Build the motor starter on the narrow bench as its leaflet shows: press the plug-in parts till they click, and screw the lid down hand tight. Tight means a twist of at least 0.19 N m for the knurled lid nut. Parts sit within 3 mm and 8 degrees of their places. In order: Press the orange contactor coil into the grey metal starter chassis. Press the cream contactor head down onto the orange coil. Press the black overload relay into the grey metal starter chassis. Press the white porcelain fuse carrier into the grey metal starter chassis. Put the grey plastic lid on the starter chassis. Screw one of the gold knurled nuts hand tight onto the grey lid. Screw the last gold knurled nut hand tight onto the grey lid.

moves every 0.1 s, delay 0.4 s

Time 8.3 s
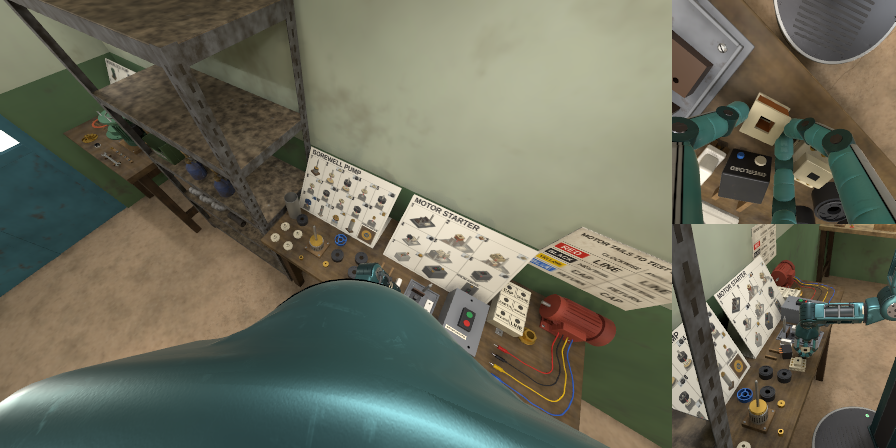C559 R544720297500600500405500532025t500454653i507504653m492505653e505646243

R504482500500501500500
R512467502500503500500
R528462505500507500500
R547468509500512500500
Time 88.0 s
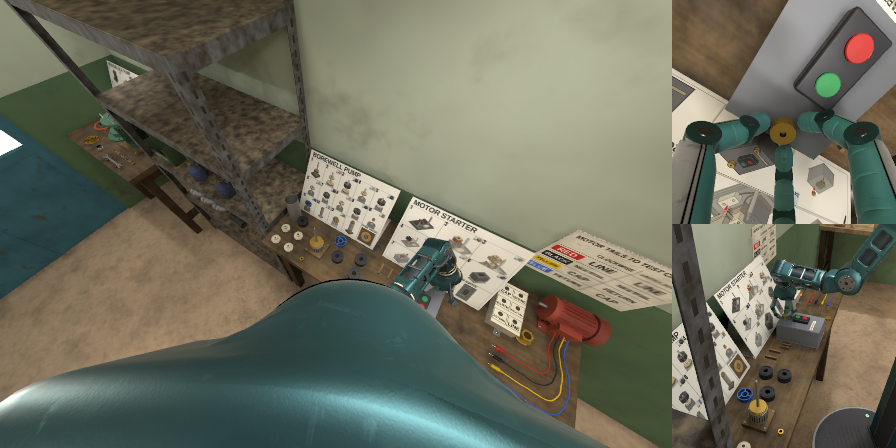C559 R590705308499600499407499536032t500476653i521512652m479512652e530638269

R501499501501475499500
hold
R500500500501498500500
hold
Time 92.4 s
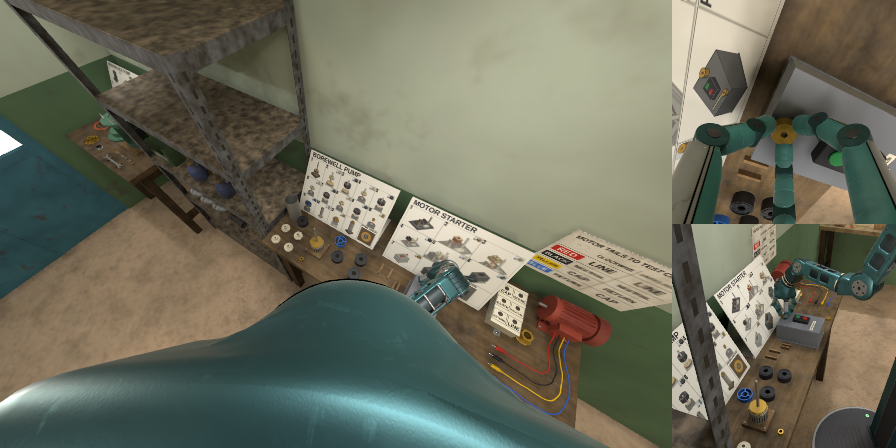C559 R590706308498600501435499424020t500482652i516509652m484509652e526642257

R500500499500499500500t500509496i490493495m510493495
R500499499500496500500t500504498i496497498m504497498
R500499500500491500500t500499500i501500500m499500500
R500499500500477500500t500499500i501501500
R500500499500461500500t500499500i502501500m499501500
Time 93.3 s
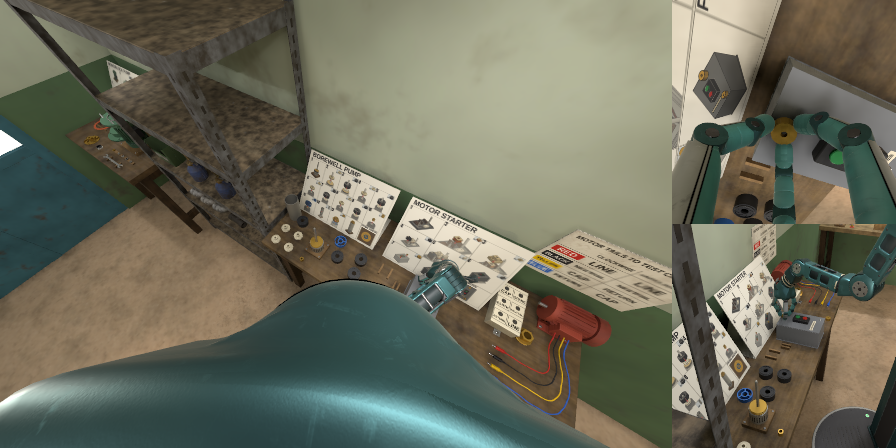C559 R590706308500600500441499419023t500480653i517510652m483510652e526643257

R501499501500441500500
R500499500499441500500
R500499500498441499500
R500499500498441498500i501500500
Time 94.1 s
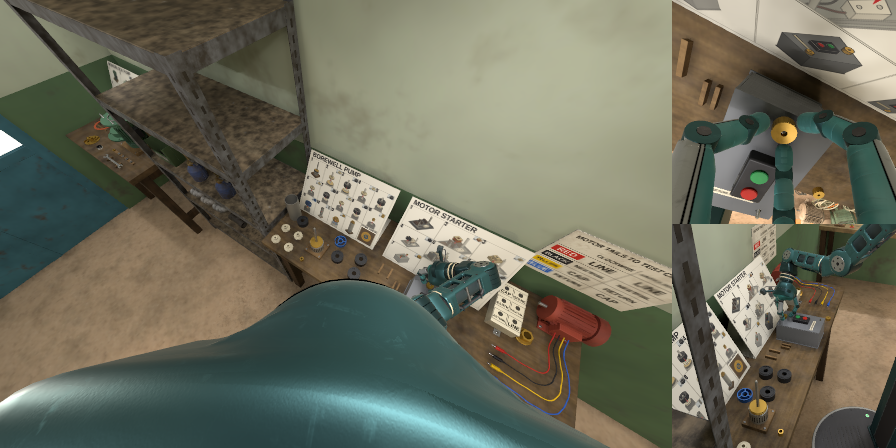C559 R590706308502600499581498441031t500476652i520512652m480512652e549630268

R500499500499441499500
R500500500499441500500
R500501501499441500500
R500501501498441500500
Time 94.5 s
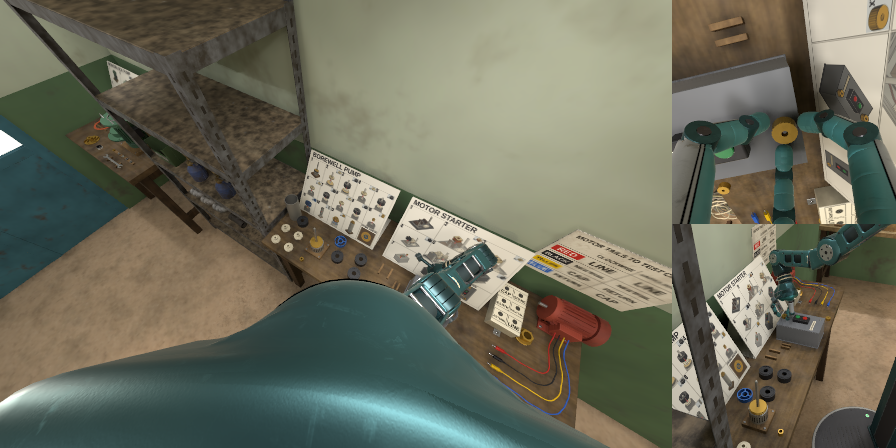C559 R590706308505600503593495536032t500476652i521512652m479512652e554622277

R500501500497441499500
R500500500498441499500
R499500501498440499500
R499501501499440498500
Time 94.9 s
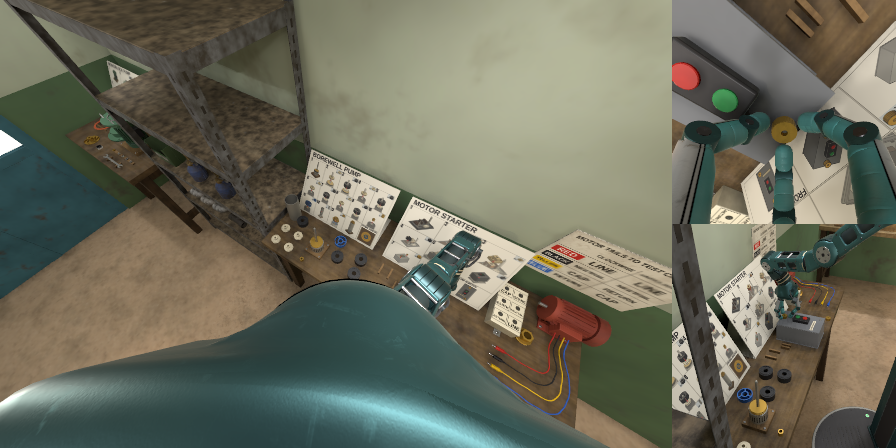C559 R590705308501600505532495595032t500476652i521512652m479512652e549623281

R500501500500441498500
R500500499501441499500
R500500500501443499500
R500500500501446499500
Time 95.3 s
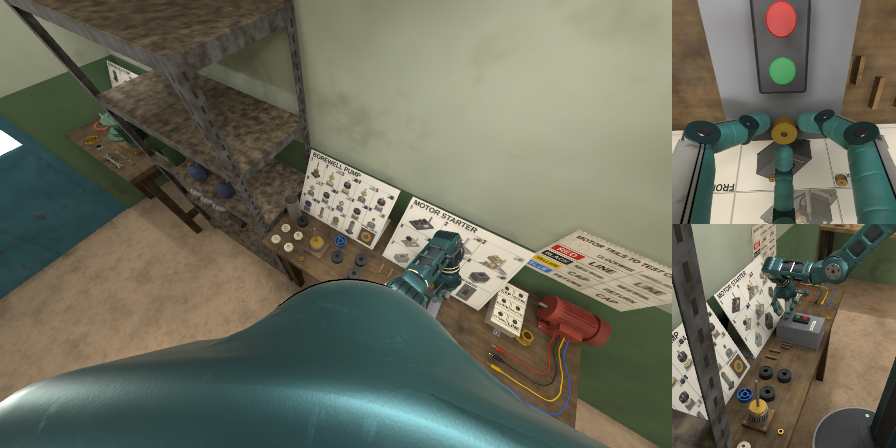C559 R590706308498600501447498585032t500476652i521512652m479512652e537633276

R500500500501451500500
R500500500502459500500
R501500501502470499500
R501500501501484499500
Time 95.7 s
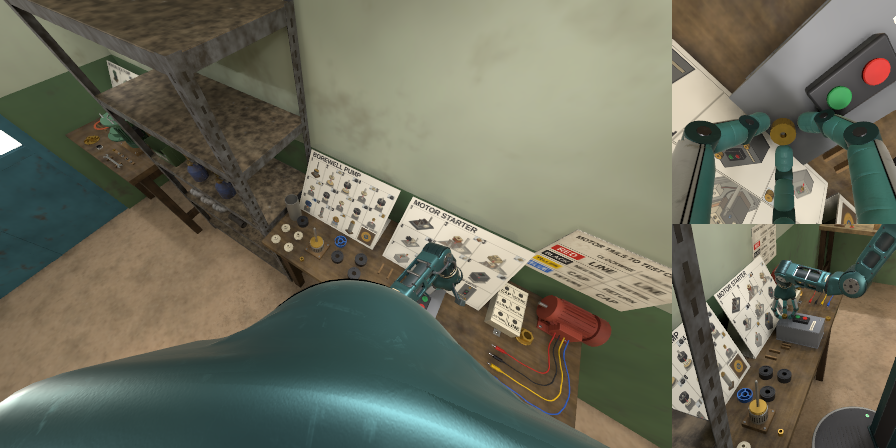C559 R590706308499600499401499513032t500476652i521512652m479512652e527641264

hold
hold
Rm501500500
R499500499501502501500t500504500i496498500m504498500
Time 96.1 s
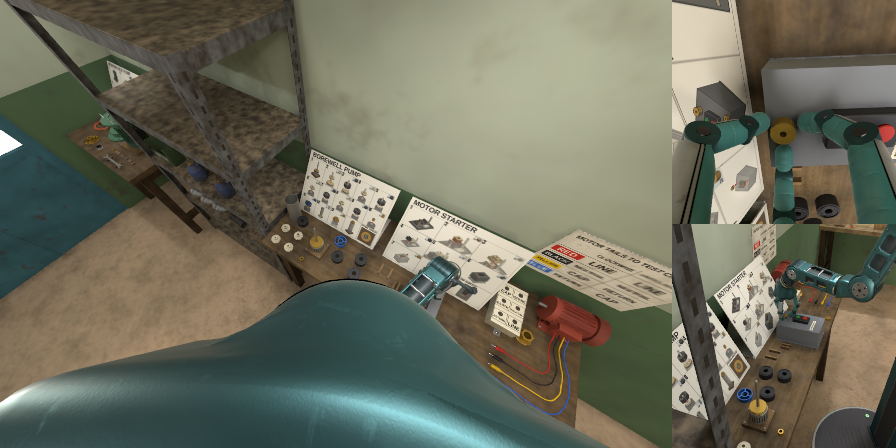C559 R590706308500600500411500454032t500476652i521512652m479512652e524643258

hold
R500500500500503500500t500504500i496498500m504498500
R500500500500508500500t500504500i496498500m504498500
R500500500500514500500t500505500i496498500m504497500
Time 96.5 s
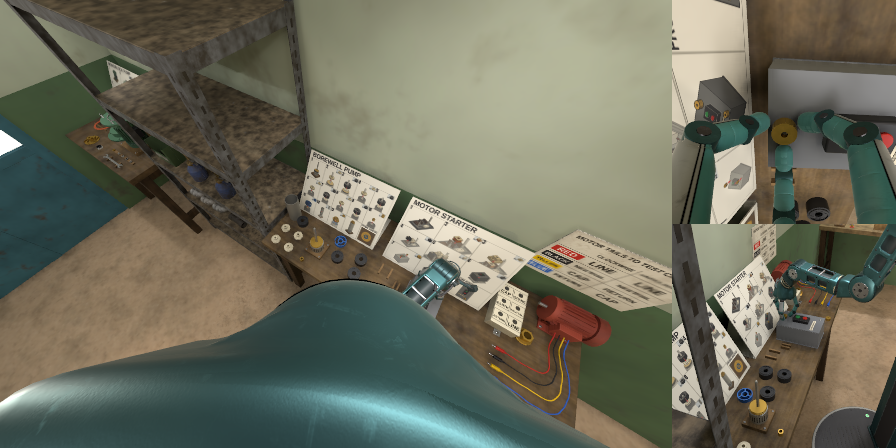C559 R591706308500600500413500450032t500476652i521512652m479512652e524643258

R500500500499528500500t500499500i496498500m500500499
R499500500499542500500t500503498i496498498m505497497
R499501500499551500500t500507496i492495495m510494495
R501500501500556500500t500513495i488493493m514492493
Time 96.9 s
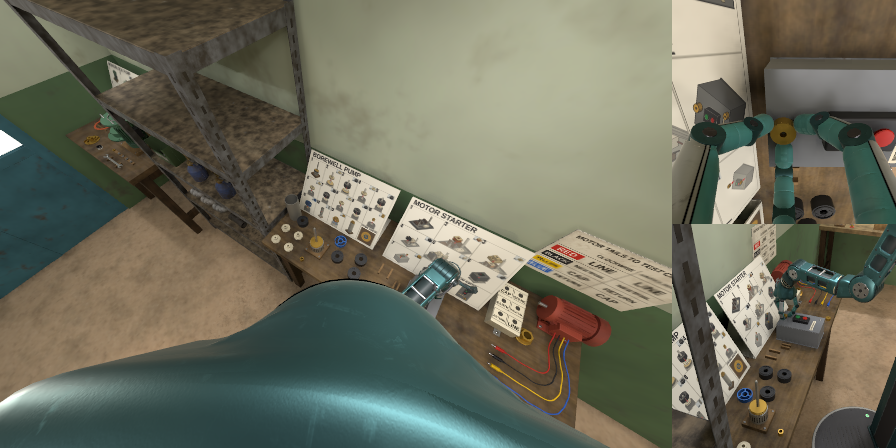C559 R590706308499600501410500456023t500480652i517510652m483510653e524643258

R501499501500558500500t500512495m514492493
R501499500500559501500
R501499500500559501500
R501499500501559501500m514491493
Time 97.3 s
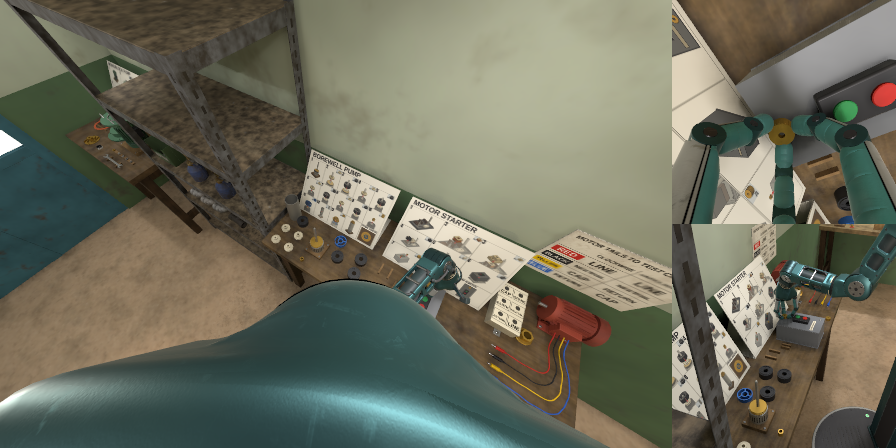C559 R590706307499600500401499511021t500480652i515508652m484509652e526641263

R501499499502559502500
R501499499502559502500
R500499499502559501500
R500498499502559500500
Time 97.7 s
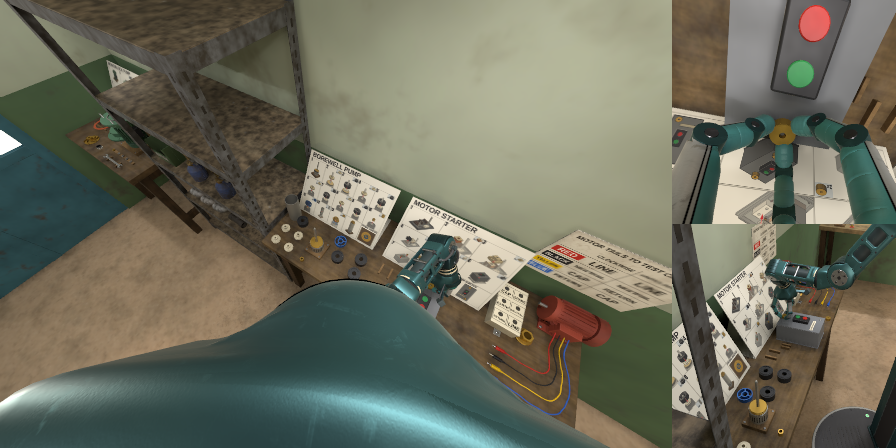C559 R590706307499600502444498583020t500481652i514508652m484509652e536634275

R500499499501559500500
R500499499501560501500
R500499499501560501500i488493493m513491492
R500499499501559501500m513491492
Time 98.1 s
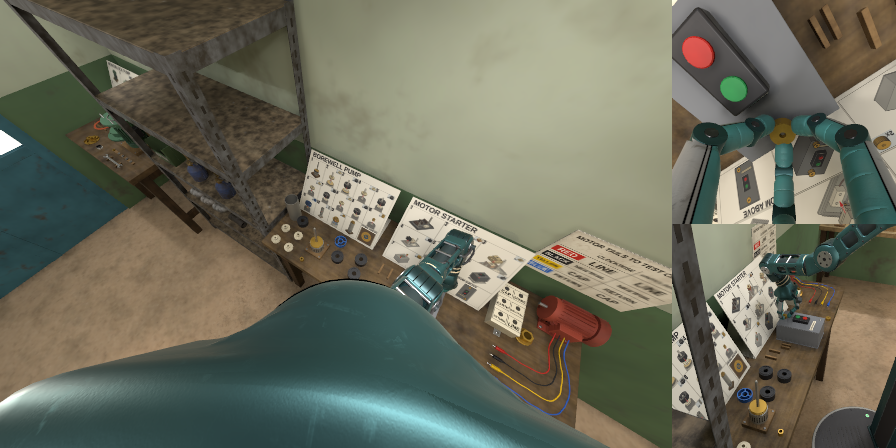C559 R590706308502600504528496596020t500481652i515508652m484509652e548624281

R500499499501560502500m513491493
R500499499502560502500m513491493
R499500499502560502500m512491493
R499500499503560502500m512491493
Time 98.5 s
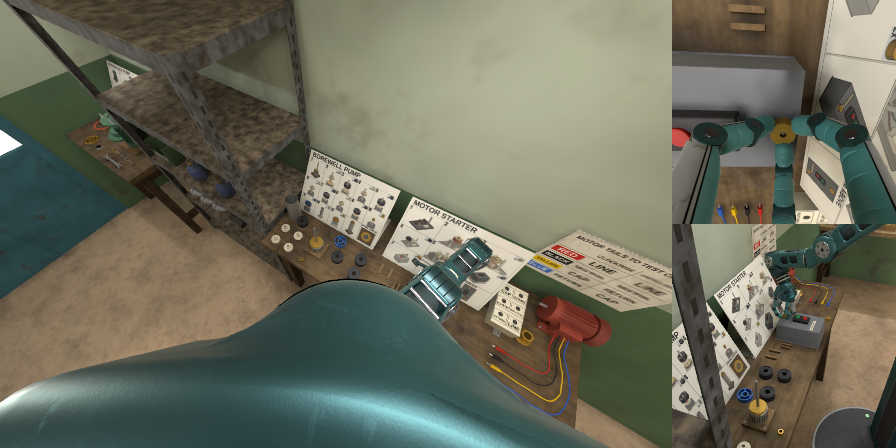C559 R590706307505600501592495539020t500481652i515509652m484509652e554621278

R499500499503559501500m512491493
R499500499502560500500m512491493
R499500500502560500500m512491493
R499500500502560499500m512491493
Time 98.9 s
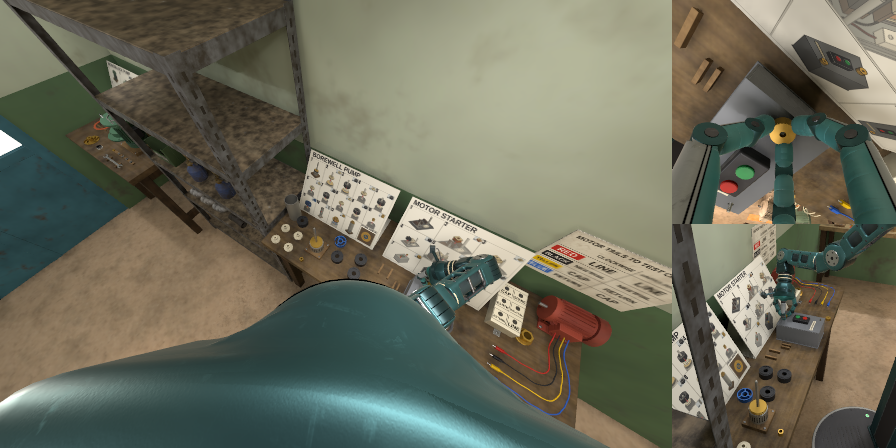C559 R590706307502600497589497454019t500481652i515509652m485509652e550628269

R499500500501558499500m512491493
R499500500501555499500i489493494m512491493
R499500501501548498500i489493494m512491493
R499499501500537498500i489493494m512491493
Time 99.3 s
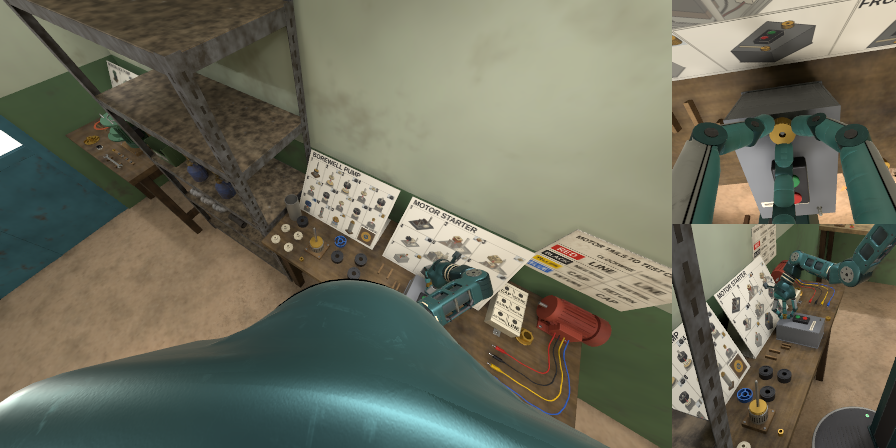C559 R590706307499600498522499402019t500481652i515508652m485509652e537638260

R500499501501524499500i489492494m512491493
R500499501501511499500i489492494m512491493
Ri489492494m512490493
Ri489492494m511490493
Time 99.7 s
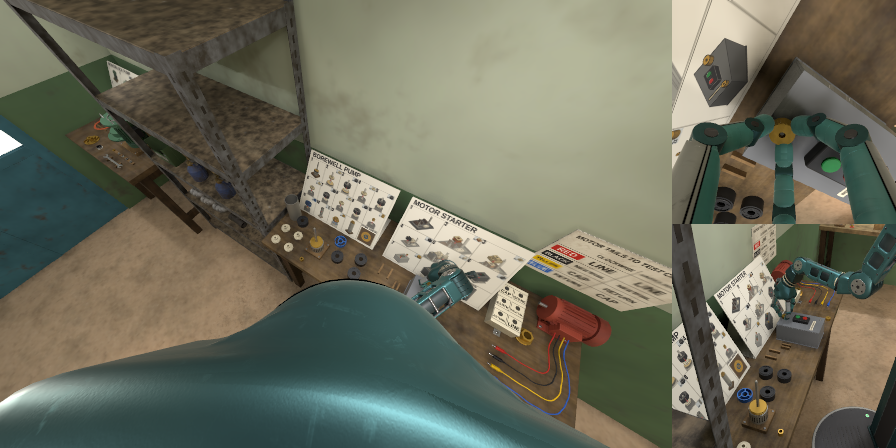C559 R590706307499600500445499416019t500480652i514508652m485509652e526642257

Rt500512495i489492494m511490493
Ri489492494m511490493
Ri489492494m511490493
Ri489492494m511490493
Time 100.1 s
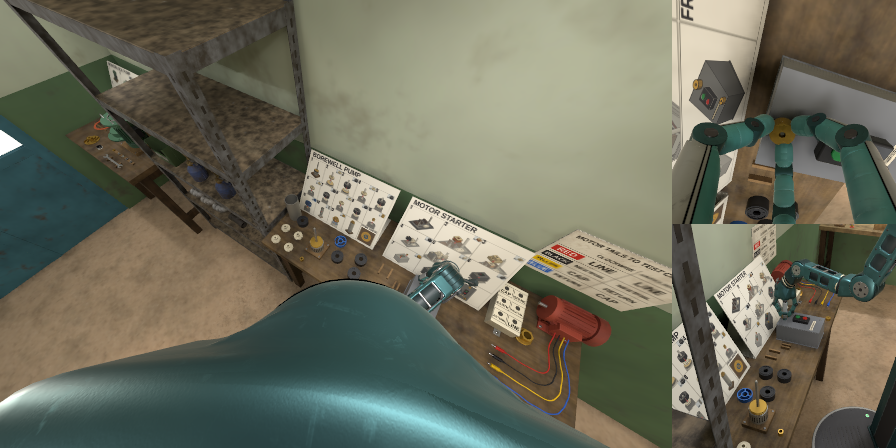C559 R590706307499600500428500430019t500481652i515508652m485509652e524643257

R500498501i489492494m511490493
Ri489492494m511490493
Ri489492494m511490493
Ri489492494m511490493
Rt500510496i491493495m510491495
R500498501500497500500t500504498i496497498m504496498
R500498501500492500500t500499500i501500500m499500500
R500498501500478500500t500499500
R500499500500462500500t500498500i501501500m499501500
R500500500500452500500t500498500m498501500
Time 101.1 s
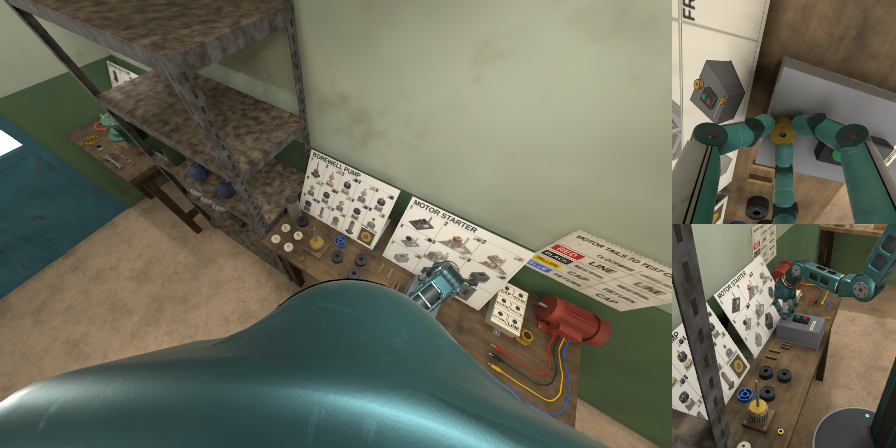C559 R590706307499600500429500430020t500481652i515509652m484509652e524643257

R501500500501445500500t500496500i502501500m497502500
R501500500500442500500t500498500i502501499
R501500500500441500500
R500500500499441500500i502501500m498501500
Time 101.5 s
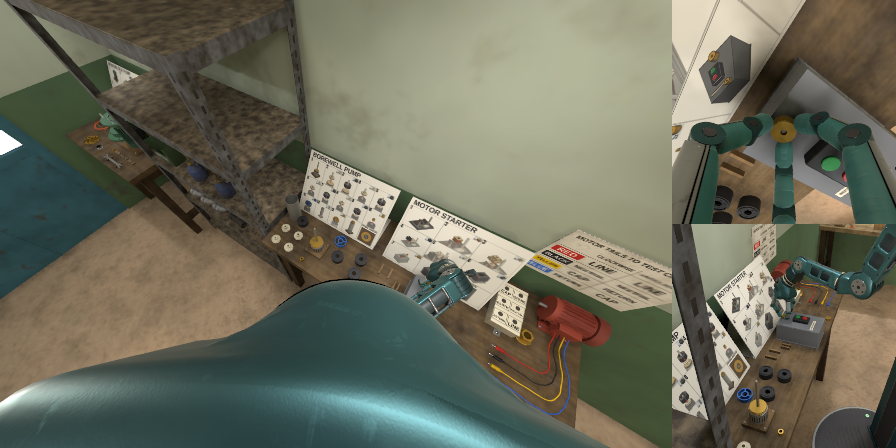C559 R590706308500600500463499407024t500478653i518510653m483510653e527642257

R500500500499440500500
R499499500498440499500
R499499500498441499500
R499500499499441498500
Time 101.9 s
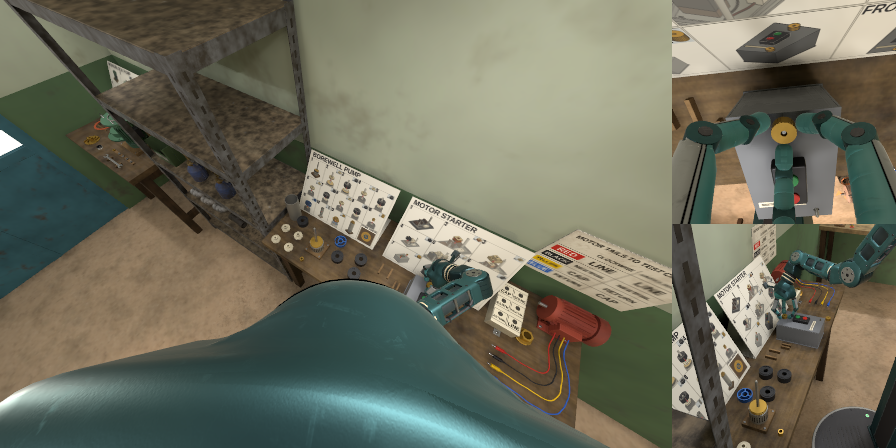C559 R590706308501600500546499411030t500476653i519511652m480511653e539637261

R500499500499441498500
R499499499499441499500
R500499500500441499500
R500500500500441500500
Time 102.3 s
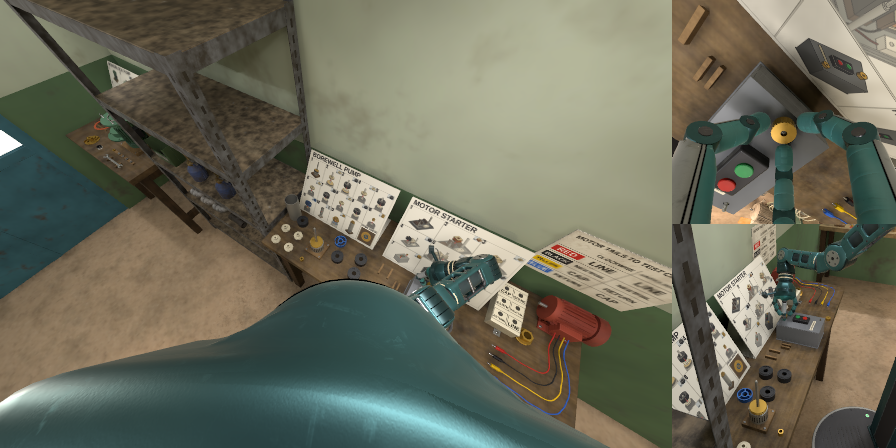C559 R590706308503600500595497469031t500476653i520512652m479512653e551627270

R500500500499441500500
R500500500498441500500
R500501500498441499500
R500501501498441499500
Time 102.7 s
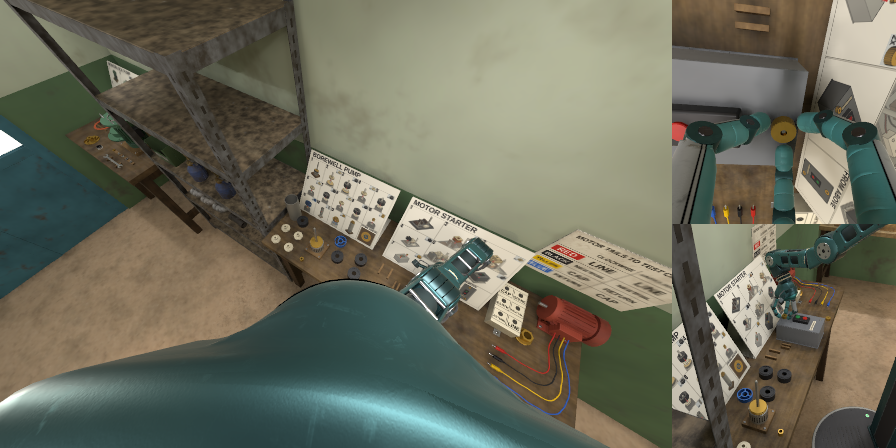C559 R590705308504600505578494563031t500476653i520512652m479512653e554621279

R499501500498441499500
R499501500498441498500
R499501500499441498500
R500500500500441499500
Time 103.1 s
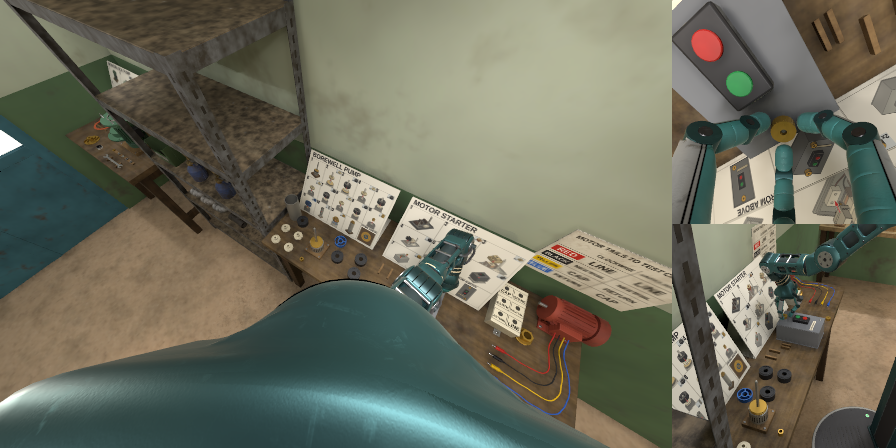C559 R590705308499600504501496600031t500476653i520512652m479512653e547625281

R500500500501441499500
R500500500501443499500
R500500500501445499500
R500500500502449499500
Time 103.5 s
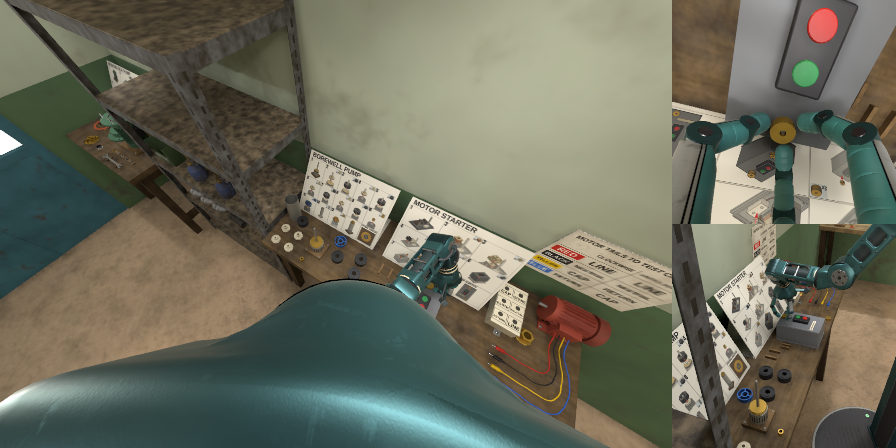C559 R590706308498600500423499564031t500476653i520512652m479512653e534635273

R500501500502458499500
R501502500502469499500
R501501500501483500500
hold
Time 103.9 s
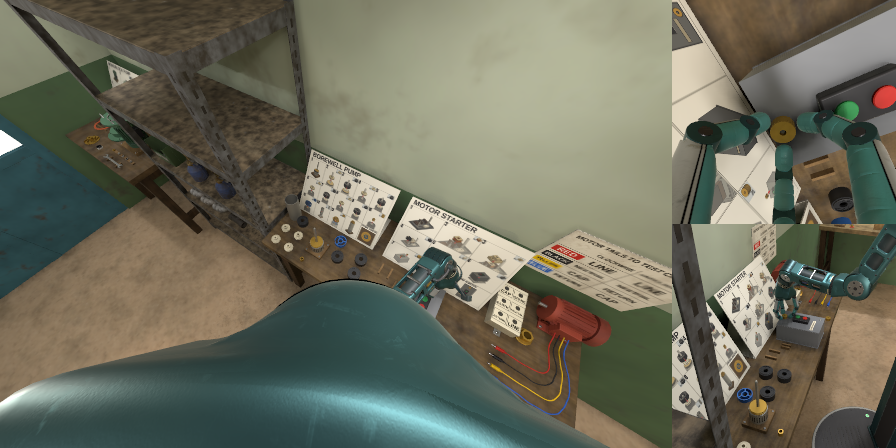C559 R590706308499600499401499486031t500476653i520512652m479512653e526641263

hold
hold
hold
hold
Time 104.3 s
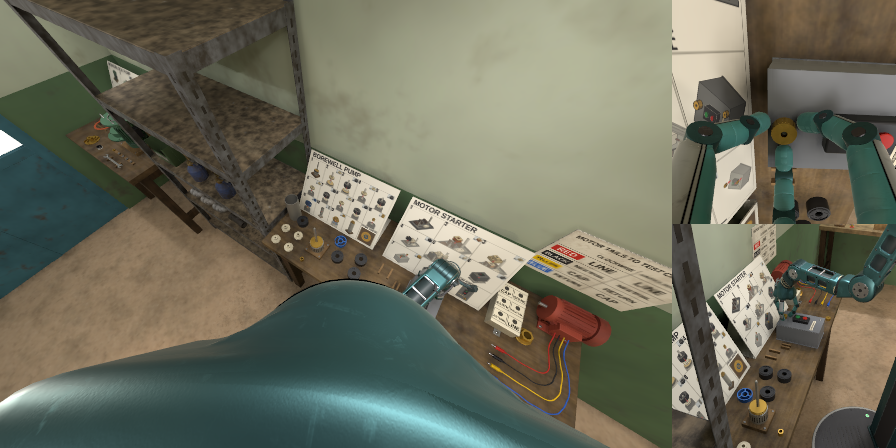C559 R590706308500600500414500450031t500476653i520512652m479512653e524643258

R499501499
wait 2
Rt500501500m501500500
Rt500505500i496498500m505497500
R500500500500501500500t500505500
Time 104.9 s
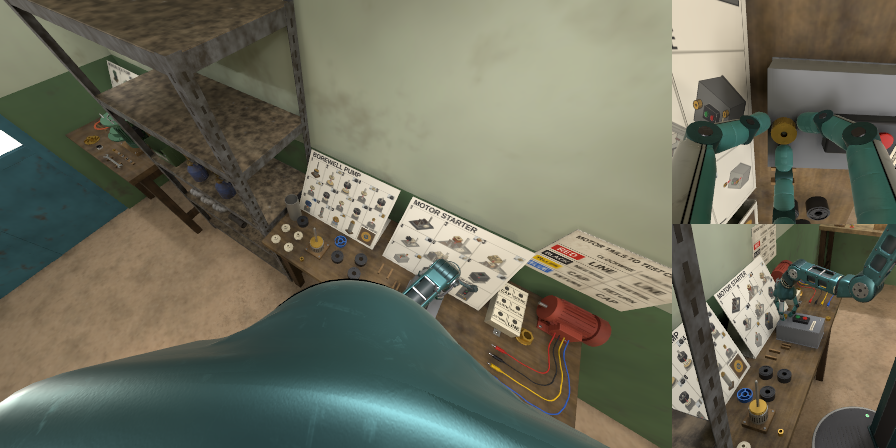C559 R590706308499600500413500450031t500476653i520512652m479512653e524643258

R500500500500502500500t500505500i496497500m505497500
R500501500500503500500t500501500i495497500m505497500
R500501500500508500500m501500500
R500501499500515500500t500511495i488493493m513493493
R500501500499529500500t500522489i477487484m525486483
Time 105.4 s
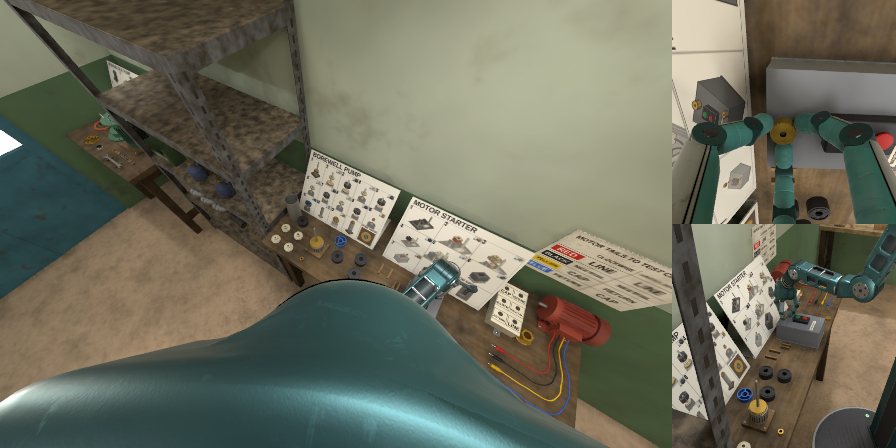C559 R590706308500600500413500451024t500479653i517510653m483510653e524643258

R500501501499542500500t500529483i469482475m534480473
R500501500499551500500m533481474
R500500500500555500500i470483477m532481475
R500500500500557500500
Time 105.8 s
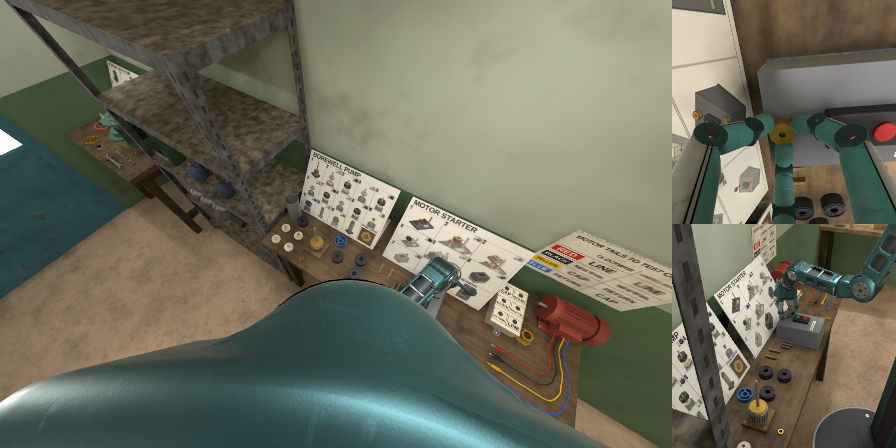C559 R590706308499600501406500467020t500481653i515508652m484509653e524643259

R500500500500558501500m532481475
R500500500500558501500
R501500499501557502500
R500500499502557502500
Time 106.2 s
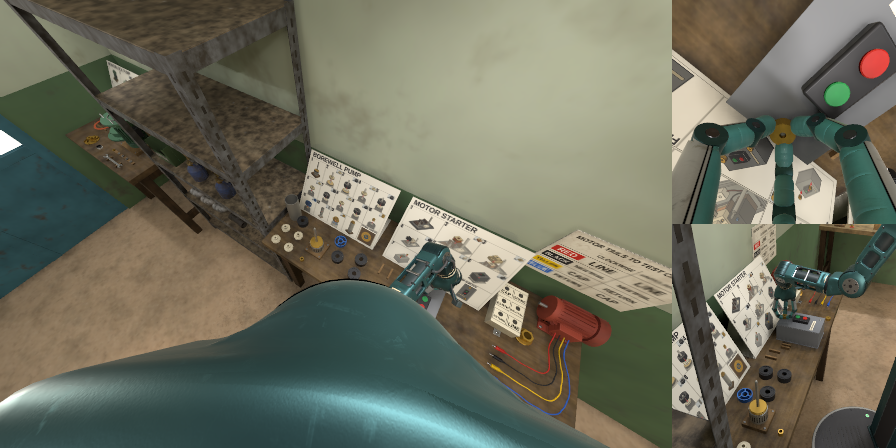C559 R590706307500600501409500541018t500482652i514508652m485509652e528640266

R500500499502558501500
R500499499502558500500
R500499499502558500500
R500499499502557500500
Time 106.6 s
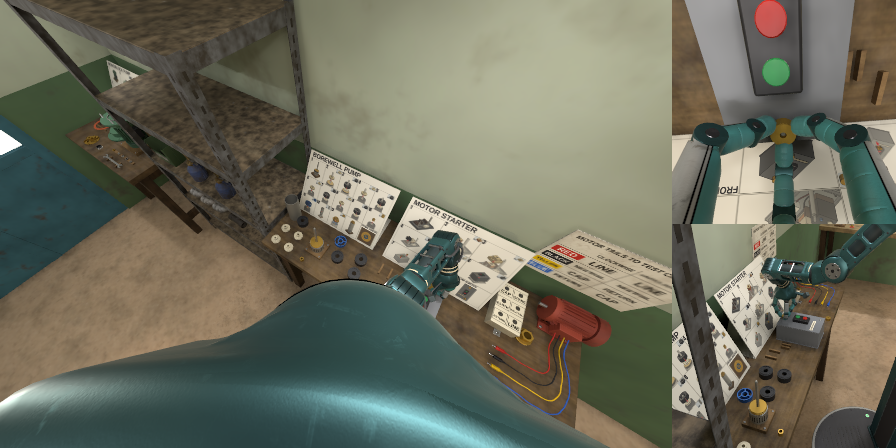C559 R590706308500600503472497596018t500482652i514508652m485509652e539631277

R500499499502557500500
R500499500501554500500t500525486i469482476m532480475
R500499500501547500500
R500499499501541501500
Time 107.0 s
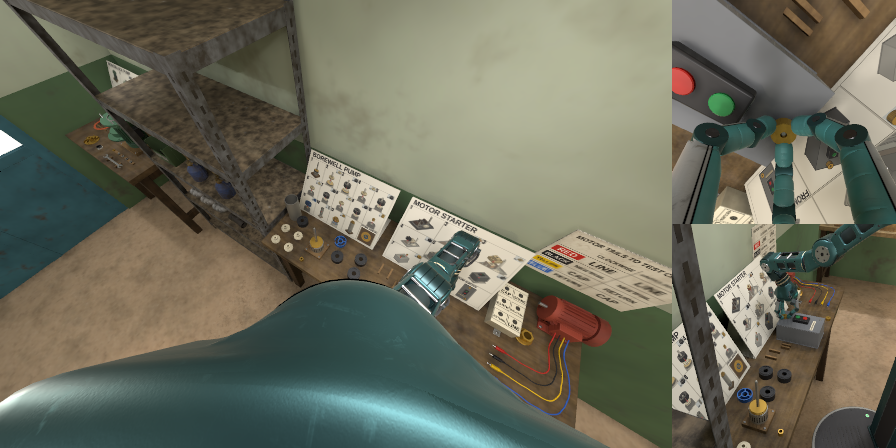C559 R590706307503600503554495584018t500483651i515509652m485509652e550622281

R500499499501537501500
R501500500501532500500
R501500500501527500500
R502500500501518500500t500522487i467481475m533481474
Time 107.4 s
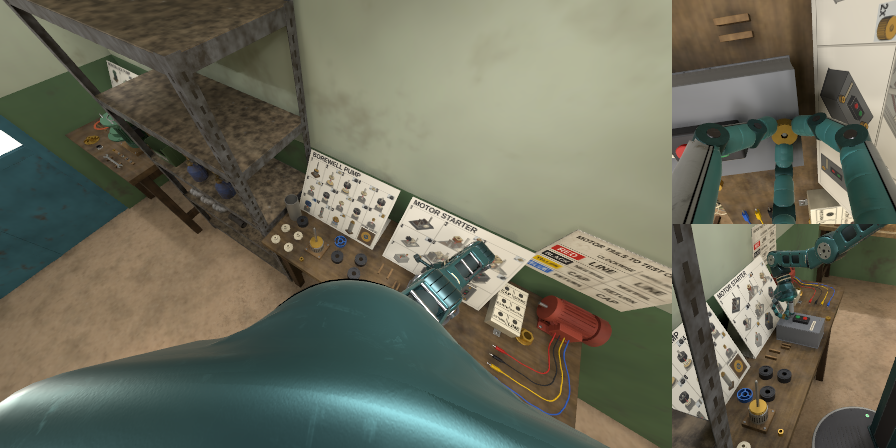C559 R590706307505600501597495526018t500483651i515509652m485509652e554621277

hold
hold
R503499499500502499500t500518490i469483478m531483478
Rt500508496i484492492m515492492
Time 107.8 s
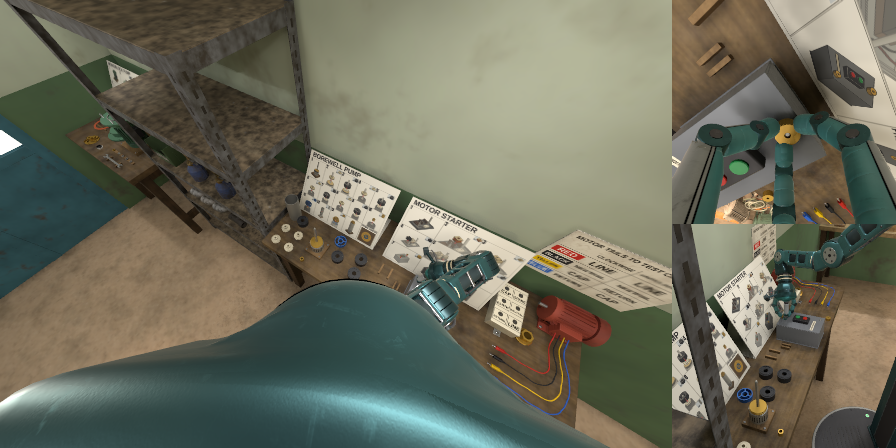C559 R590706307503600499599497483017t500486651i517510652m484509652e553625273

R503498499t500499500i499500500m500500501
R503497499i501500500m499500500
R503497499t500499500i501500500m499501500
Rt500499499i501500499m498501499
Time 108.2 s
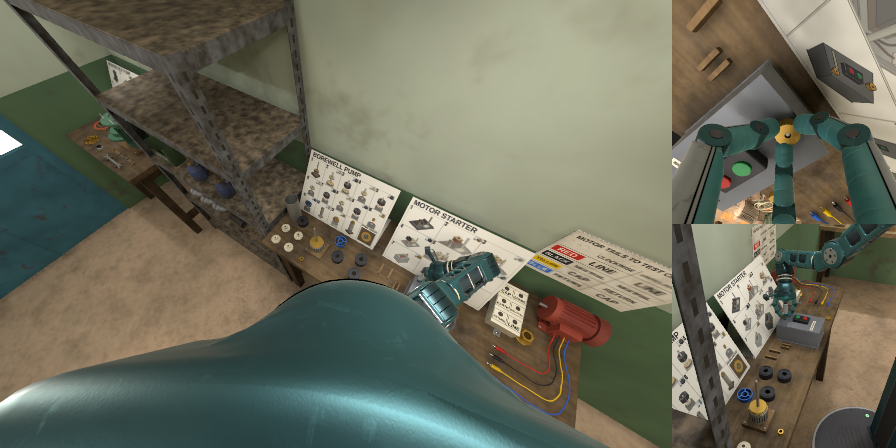C559 R589706307502600499598497480018t500486651i517510652m484509652e552626272

Rt500498499i502501499m497502499
Rt500495499i504502499m496502499
Rt500494501i502501500m497502500
hold
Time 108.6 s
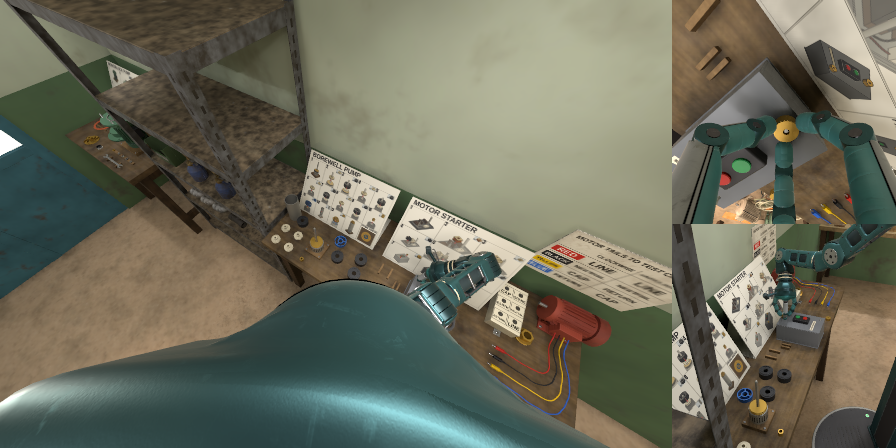C559 R590705307503600499598497479023t500482652i519511653m483510653e552626272

R500500501
R500500501
hold
hold
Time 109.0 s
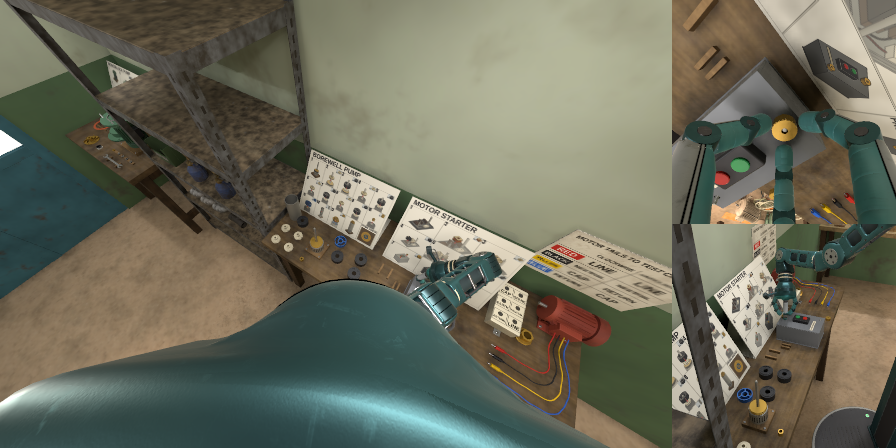C559 R590705307503600499598497479032t500477652i522513652m479512652e552626272

R500496500
R500491499501499499500
R500489496504498493500
R500488492506497487500
R500487489507497485500
R501487483507491482500
